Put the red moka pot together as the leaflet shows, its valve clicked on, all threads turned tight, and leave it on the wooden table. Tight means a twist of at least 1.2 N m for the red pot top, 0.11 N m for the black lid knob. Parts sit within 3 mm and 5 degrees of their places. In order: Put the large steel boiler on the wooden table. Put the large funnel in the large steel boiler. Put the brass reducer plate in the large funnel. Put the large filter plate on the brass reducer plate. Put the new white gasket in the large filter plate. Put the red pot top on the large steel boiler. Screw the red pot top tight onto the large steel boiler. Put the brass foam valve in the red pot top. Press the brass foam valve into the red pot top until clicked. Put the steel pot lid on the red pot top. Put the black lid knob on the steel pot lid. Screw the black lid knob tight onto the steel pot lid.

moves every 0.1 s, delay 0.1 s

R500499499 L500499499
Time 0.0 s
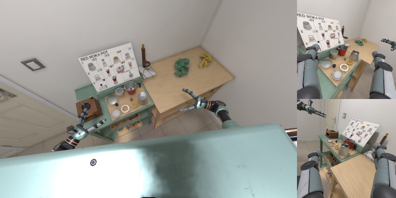C562 R559667339404507527524470592126t500425646i512574647m488574647e595616263 L417652303545507589589486456126t500575645i512426647m488426647e395599189

L500499500
L497499503500498501500
L493498509501496502500
L488497515501494502500
L484497521501491503500
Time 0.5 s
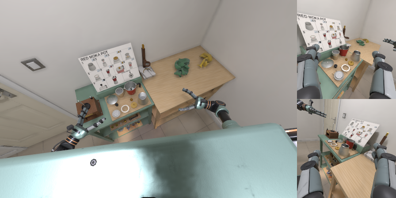C562 R559667339404507527524470592126t500425646i512574647m488574647e595616263 L414652306542507591591488459126t500575645i512426647m488426647e395600191

L479497526501489504500
L476496529500487505500
L473496531498486505500
L472496533497485505500
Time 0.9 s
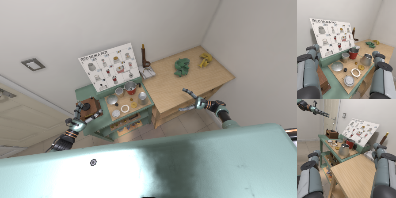C562 R559667339404507527524470592126t500425646i512574647m488574647e595616263 L405650318525509596597494475126t500575645i512426647m488426647e395603195

L471497534496485505500
L473498534494486505500
L476499533491487504500
L481499531490490503500
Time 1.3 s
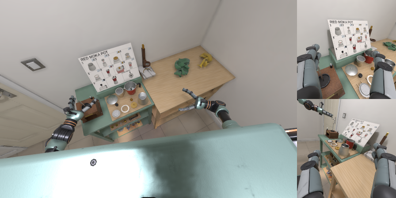C562 R559667339404507527524470592126t500425646i512574647m488574647e595616263 L393650331507516598600500493126t500575645i512426647m488426647e395607202

L487499530488493503500
L493499529487497503500
L501498527487501501500
L508496524487504500500
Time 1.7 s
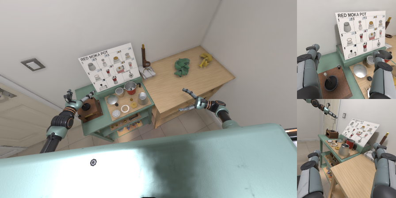C562 R559667339404507527524470592126t500425646i512574647m488574647e595616262 L387650346496535594600504503126t500575645i512426647m488426647e396613215

L516492522487508500500
L522488519488512500500
L526485515490515499500
L529481512492517499500
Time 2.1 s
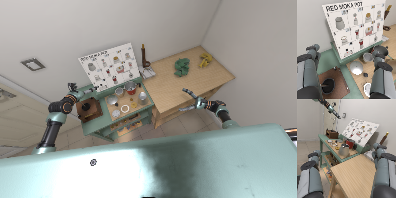C562 R559667339404507527524470592126t500425646i512574647m488574647e595616262 L393648354506550587600504492126t500575645i512426647m488426647e397614224

L531479509494519499500
L531477505495520499500
L530476503497520499500
L527476501499519500500
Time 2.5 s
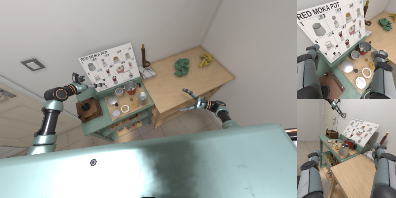C562 R559667339404507527524470592126t500425646i512574647m488574647e595616262 L407639359529558577594500465126t500575645i512426647m488426647e396615235

L524477498500517500500
L520479497500515499500
L516484496500512499500
L512488497501509500500
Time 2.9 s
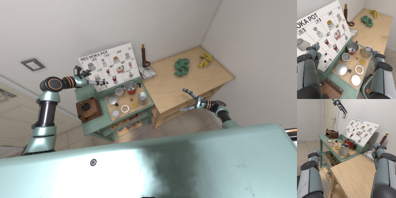C562 R559667339404507527524470592126t500425646i512574647m488574647e595616262 L419629359549558565580499440126t500575645i512426647m488426647e396613243

L508491497501507500500
L503495498
hold
hold
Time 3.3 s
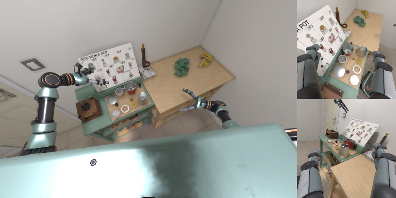C562 R559667339404507527524470592126t500425646i512574647m488574647e595616262 L422626358554558561575500434126t500575645i512426647m488426647e396613245

hold
hold
hold
L500498498
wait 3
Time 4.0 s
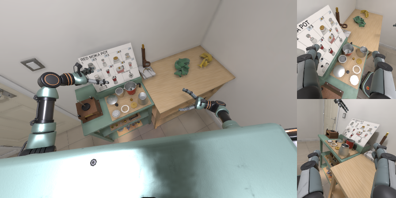C562 R559667339404507527524470592126t500425646i512574647m488574647e595616262 L422626358554558562575500434126t500575645i512426647m488426647e396613245

R498495501499503499500t500505500i500495500m500495500
R495489504497506499500
R492481506494509498500i500496500m500496500
R489475509492512497500t500501500i500499500m500499500
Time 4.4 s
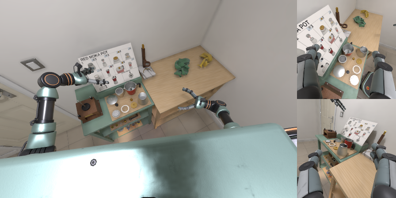C562 R557663341407511535531475592122t500430646i512569647m488569647e598615254 L422626358554558561575500434126t500575645i512426647m488426647e396613245

R486470511490515497500t500512503i500491502m500491502 L499499498
R484466513489517497500t500504502i500496501m500496501
R483464513488518496500t500498499i500501499m500501499
R484467512490517497500t500501500i500499500m500499500
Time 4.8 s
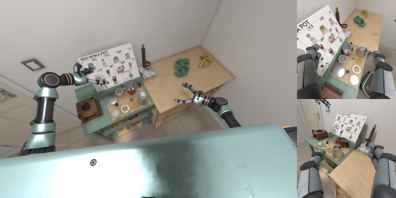C562 R551650348418524553551487585113t500435647i512564648m488564648e606610242 L422626358554558562575500434126t500575645i512426647m488426647e396613245

R487473510492514498500t500496498i500503499m500503499
R489476509493512498500t500499499
R490478509493511498500i500502499m500502499
R489477508493511498500t500499499
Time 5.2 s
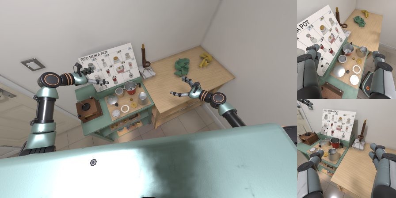C562 R546639352431533564566494575117t500432646i512567647m488567647e609608239 L422626358554558561575500434126t500575645i512426647m488426647e396613245

R489477508493511498500
R489478508493511498500
R491480508493511498500
R493483507494509498500
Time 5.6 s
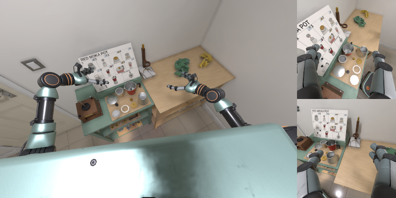C562 R542631356441541570576498565118t500432645i512567647m488567647e606610241 L422626358554558562575500434126t500575645i512426647m488426647e396613245

R496489505496506499500
R499494502
R501498499500501500500
R501499498
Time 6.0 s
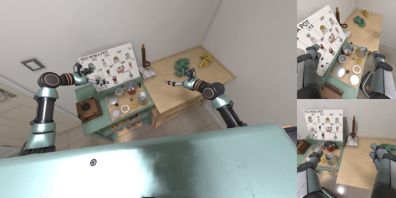C562 R541628358447545572580500559118t500432645i512567647m488567647e602614243 L422626358554558561575500434126t500575645i512426647m488426647e396613245

hold
B499500498
B497500488
B494500472
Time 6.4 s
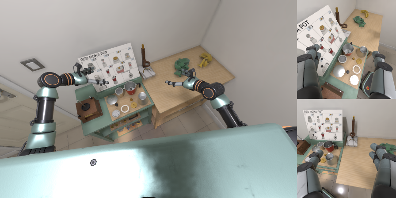C562 R541628358447545572581500559118t500432645i512567647m488567647e601614243 L422626358554558561575500434126t500575645i512426647m488426647e396613244

B491499456
R502499497500500500500 B488499444
B486499436
R502499498 B484500432
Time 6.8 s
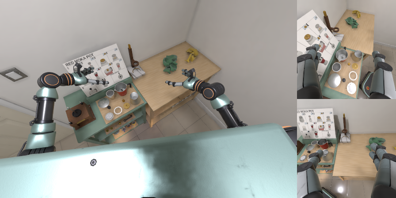C562 R541628357447545572581500559118t500432645i512567647m488567647e601613245 L422626357554558561575500434126t500575645i512426647m488426647e395613243

B484500431
B486500436
B489499445
B491499458
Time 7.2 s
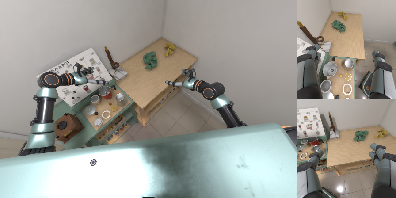C562 R541628358447545572581500559118t500432645i512567647m488567647e601614244 L422626358554558562575500434126t500575645i512426647m488426647e396613246

B494500474
hold
hold
B500500500
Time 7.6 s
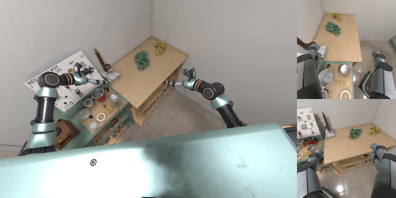C562 R540628358447545572581500559118t500432645i512567647m488567647e601614243 L421626358554558561575500434126t500575645i512426647m488426647e396613246

R499500499 L500501499
R501504498e500505500 L501503498e500505500
R502509498e501510500 L501507498e500510501
R501513498e501514501 L501512498e500515501
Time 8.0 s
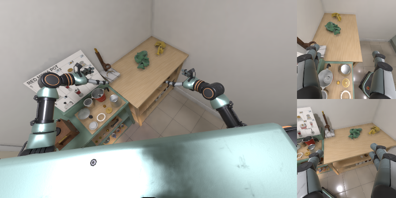C562 R541628358447545572581500559118t500432645i512567647m488567647e601614243 L422626358554558562575500434126t500575645i512426647m488426647e396613245

R500516499e500518501 L500517499e501518501
R500521500e498521500 L500522499e501521501
R500524499e496523499 L500525499e502522500
R500524499e497523499 L500524499e502522500
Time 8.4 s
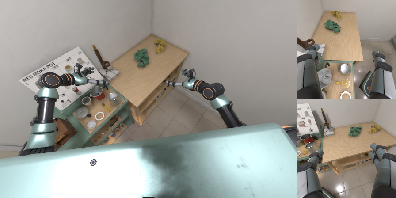C562 R541629358447545572581500559118t500432645i512567647m488567647e601614242 L422628358554558561575500434126t500575645i512426647m488426647e397613245

R500521499e498521500 L500520499e501521501
R500520499e499521501 L500520499e501521501
R500520499e499521500 L500521499e501521501
R500518499e500520501 L500518499e500520501
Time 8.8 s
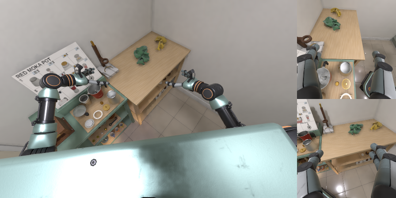C562 R540630358447545572581500559118t500432645i512567647m488567647e600614242 L422628358554558562575500434126t500575645i512426647m488426647e397614245

R501519499e500521501 L500519499e500521501
R501518499e501520501 L500518499e500520501
R500520499e499521500 L500520498e501520501
R500519498e499521500 L500519498e500520501
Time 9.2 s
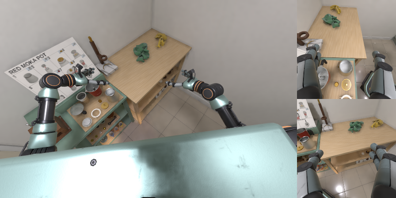C562 R541630358447545572581500559118t500432645i512567647m488567647e600614242 L422628358554558562575500434126t500575645i512426647m488426647e397613245

R500520498e500521500 L500520499e501521501
R500520499e500521501 L501519499e501522501
R500519500e499521501 L501519499e501521501
R500519499e500521501 L500519499e500521501
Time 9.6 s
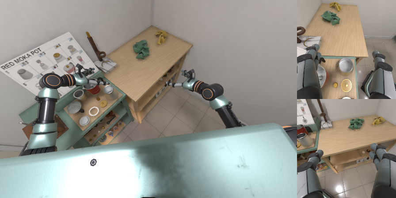C562 R541630358447545572581500559118t500432645i512567647m488567647e600614243 L422628358554558562575500434126t500575645i512426647m488426647e397614245

R500519499e501521501 L500519499e500521501
R501521499e500522500 L500521499e500522501
R501520499e500521501 L500520499e501521501
R500520499e499521500 L500520499e501520501
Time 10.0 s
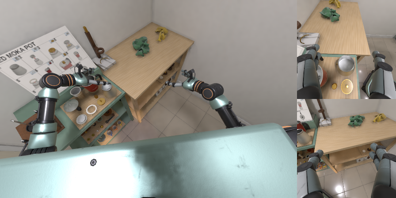C562 R541629358447545572581500559118t500432645i512567647m488567647e601614243 L422628358554558562575500434126t500575645i512426647m488426647e397613245

R500519499e499521500 L500519499e500520501
R500519499e499521501 L500519499e500520501
R500519499e500521501 L500519499e500521501
R500519499e500521501 L500519499e500521501
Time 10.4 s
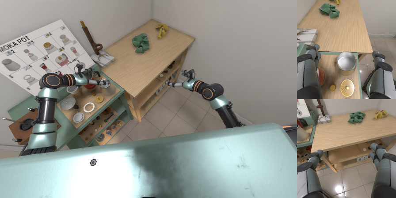C562 R541629358447545572581500559118t500432645i512567647m488567647e600614243 L422628358554558562575500434126t500575645i512426647m488426647e397613245

R500518499e501520501 L500518499e500521501
R500514499e503519502 L500514499e499519502
R500510499e503514502 L501509499e499515502
R500505499e501508501 L501505499e500508501
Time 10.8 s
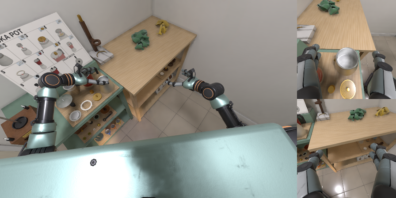C562 R541628358447545572581500559118t500432645i512567647m488567647e601613243 L422626358554558561575500434126t500575645i512426647m488426647e396612245

hold
hold
hold
hold
L501502499t500492500i500508500m500508500
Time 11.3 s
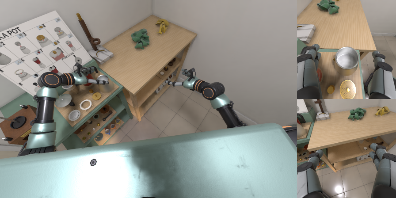C562 R541628358447545572581500559118t500432645i512567647m488567647e601614243 L422626358554558562575500434126t500575645i512426647m488426647e396613245

L503506498t500488500i500512500m500512500
L503513498500499500500t500489500i500511500m500511500
L503519498t500491500i500510500m500510500
L502522498t500493500i500504500m500504500
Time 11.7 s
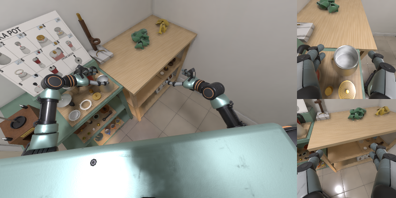C562 R541628358447545572581500559118t500432645i512567647m488567647e601614243 L423631357553558562576500435106t500562646i512439647m488439647e399615244

L501521499i500504500m500504500
L500514499t500499501i500505500m500505500
L500508499t500503500i500502500m500502500
Lt500497500i500504500m500504500
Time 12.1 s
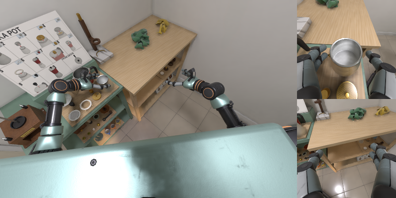C562 R541628358447545572581500559118t500432645i512567647m488567647e601614243 L423638357553558562576500435097t500559647i512444647m488444647e401616243

Lt500483500i500512501m500512501
Lt500494499i500503500m500503500
Lt500492499i500508500m500498500
Lt500507499i500510499
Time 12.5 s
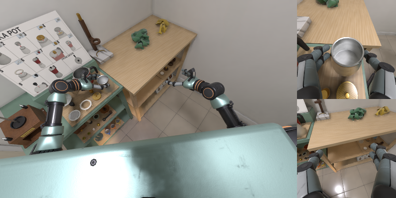C562 R541628358447545572581500559118t500432645i512567647m488567647e601614243 L423638357553558562576500435083t500550646i512451647m488449647e401617243

hold
Lt500497500i500503500m500506500
Lt500479499i500509499m500518499
Lt500467496i500518497m500526498
